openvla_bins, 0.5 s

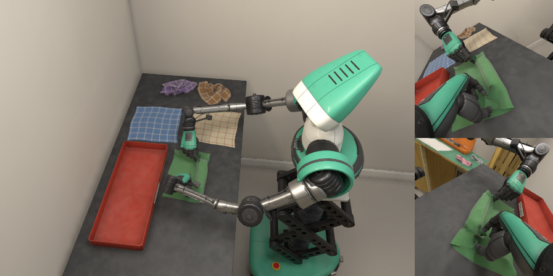R -53 85 1756, 19 68 71, -12 73 -67, 17, tips 15 24 124, 15 69 125, 6 44 74, -10 40 66, -22 39 59. L -81 238 1614, 19 68 70, -13 73 -67, 17, tips 15 -24 124, 15 -69 125, 6 -44 74, -10 -40 66, -21 -39 59. Base. Camera 2229, 0 -68 -74

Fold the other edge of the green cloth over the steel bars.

126 118 117 129 122 134 73 128 126 128 128 130 128 128 128 128 128 128 128 128 128 128 127 118 117 130 122 134 73 128 131 128 128 125 128 128 128 128 128 128 128 128 128 128 128 128 128
